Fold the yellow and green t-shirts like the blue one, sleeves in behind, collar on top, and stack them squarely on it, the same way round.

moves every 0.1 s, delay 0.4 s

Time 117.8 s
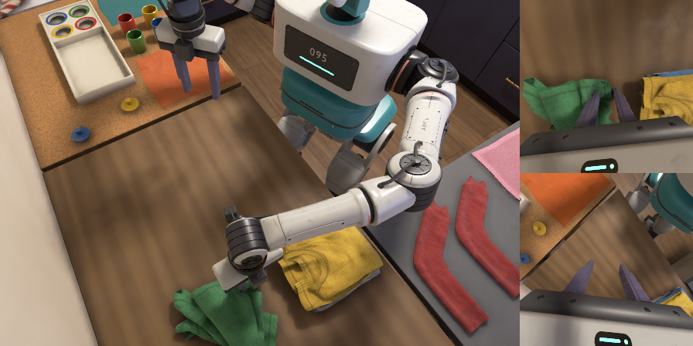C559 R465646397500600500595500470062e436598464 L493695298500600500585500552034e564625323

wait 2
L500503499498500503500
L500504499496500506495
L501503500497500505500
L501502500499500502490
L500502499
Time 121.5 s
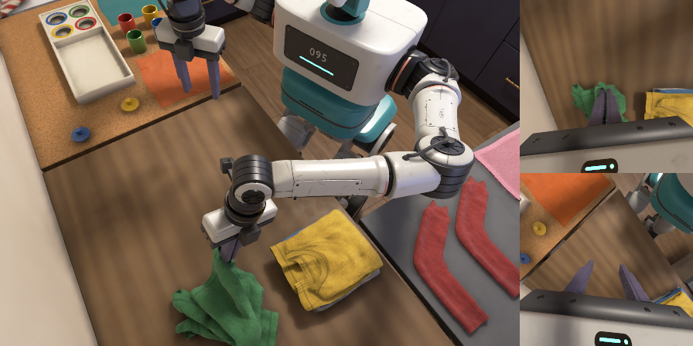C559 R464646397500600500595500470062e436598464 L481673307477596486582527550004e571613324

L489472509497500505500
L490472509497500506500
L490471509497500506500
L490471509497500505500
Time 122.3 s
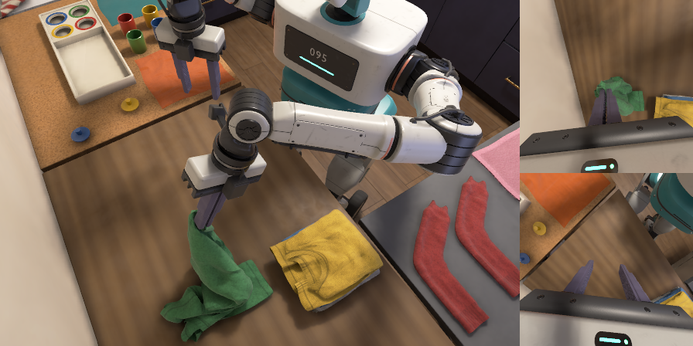C559 R465646397500600500595500470062e436598464 L470648316463590478577544547004e569603329

L498495502499500501500
L500499500
hold
hold
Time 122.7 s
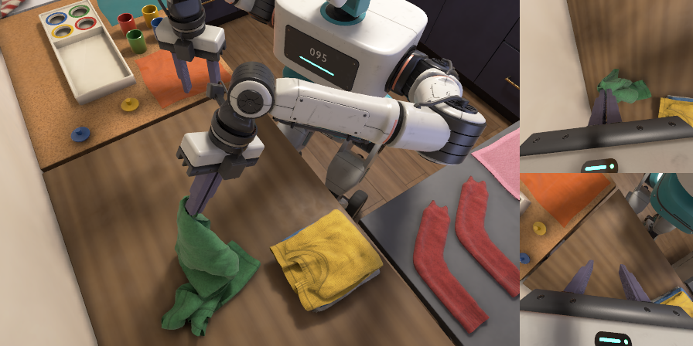C559 R465646397500600500595500470062e436598464 L468639318458587474574549546004e569599331

hold
hold
hold
hold
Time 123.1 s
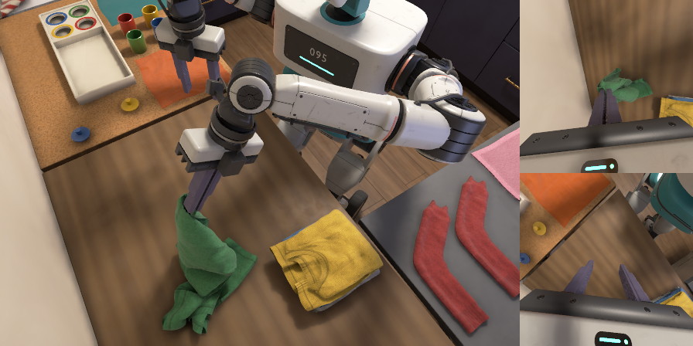C559 R465646397500600500595500470062e436598464 L467639318457587474574550545004e569598331

hold
hold
hold
hold
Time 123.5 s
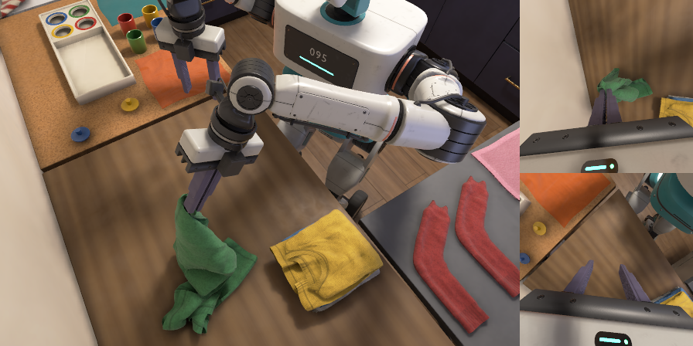C559 R464646397500600500595500470062e436598464 L467639318457587474574550545004e569599331

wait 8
L499494502499500502500
L498486504498500503500
L497476506497500505500
L496469508496500507500
L497466508496500507500
L498465507496500507500
L499465505496500507500e509486507
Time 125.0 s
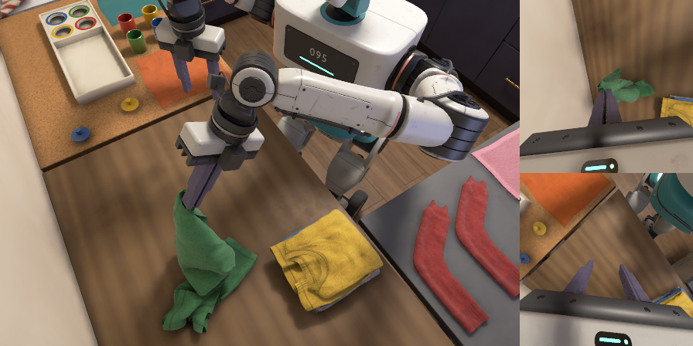C559 R465646397500600500595500470062e436598464 L467635319455585472572553544004e570598331

L501465504495500507500
L505466503495499506500
L508466503495498506500
L511468504494496505500
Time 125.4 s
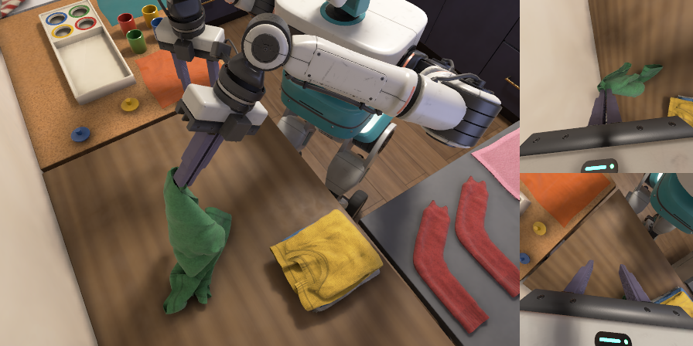C559 R464646397500600500595500470062e436598464 L466620323446578467566563541004e572593334

L514469505493495504500
L516469505493494504500
L517470505494494504500
L517471505495494504500
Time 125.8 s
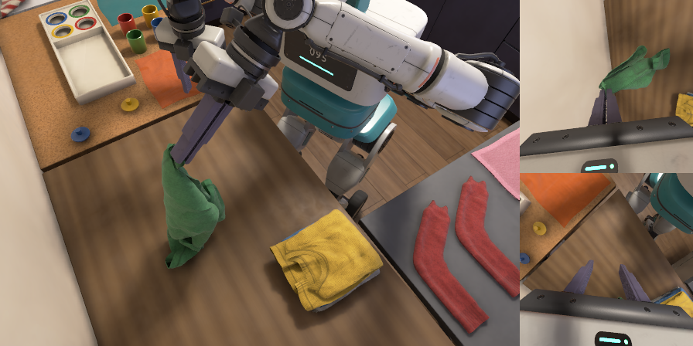C559 R464646397500600500595500470062e436598464 L468605324440569460559572537004e576587337

L518472505496493503500
L519471504498492504500
L520472503499492505500
L520477502499492505500
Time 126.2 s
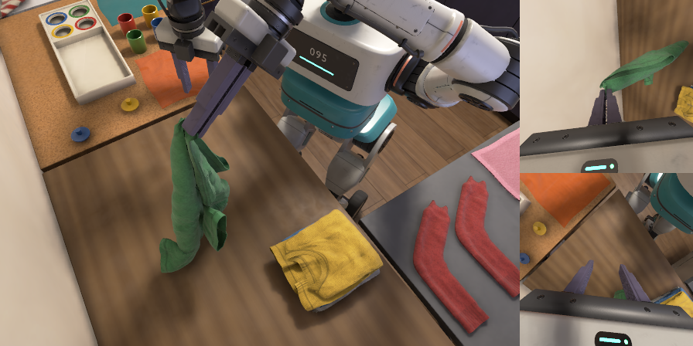C559 R465646397500600500595500470062e436598464 L475591326440561448551579534004e581581341

L517482501500493505500e511491510
L512487501500494504500e508493508
L508491501500496502500
L504496500500498501500
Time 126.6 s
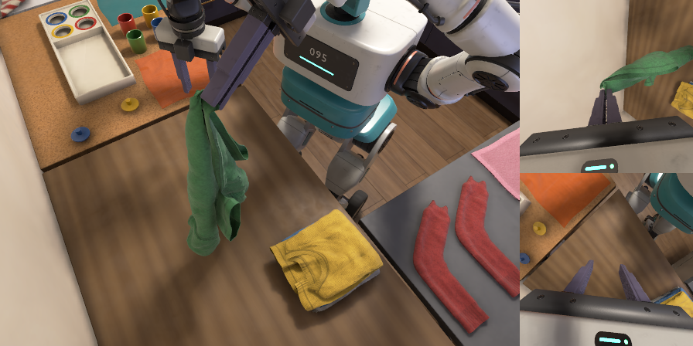C559 R464646397500600500595500470062e436598464 L484579328443556440542583537004e585576346

hold
hold
hold
hold
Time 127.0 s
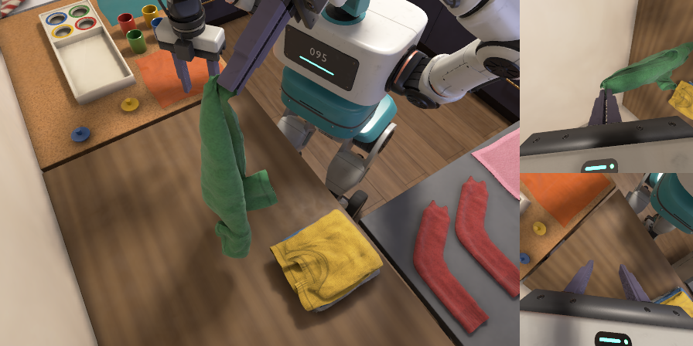C559 R465646397500600500595500470062e436598464 L489574329445553436535585540004e588573349

B500500497
B500500485
B500500467
R499500501 L498500502 B500500451
